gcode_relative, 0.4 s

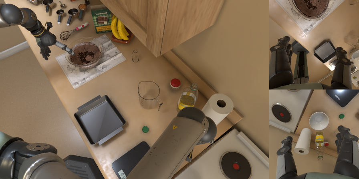R 285 -735 300, 22 -11 -97, 15 99 -8, 126, tips 0 -75 145, 23 73 147, 0 73 147, -23 73 147. L 602 -58 307, 7 -20 -98, 4 -98 21, 126, tips 0 76 145, 23 -74 147, 0 -74 147, -23 -74 147. Camera 40 -561 1044, 49 10 -87, 17 -98 -2

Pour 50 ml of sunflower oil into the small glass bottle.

T1 G91 G1 X45.3 Y14.8 Z-26.2 A-4.7 B-13.2 C-7.6 S126.1
T1 M100 (thumb) 0.0 1.8 0.8
T1 M100 (index) 0.0 -1.1 1.0
T1 M100 (middle) 0.0 -1.1 1.0
T1 M100 (ring) 0.0 -1.1 1.0
T2 G91 G1 X54.4 Y-47.4 Z-24.0 A-11.3 B-3.4 C2.8 S126.1
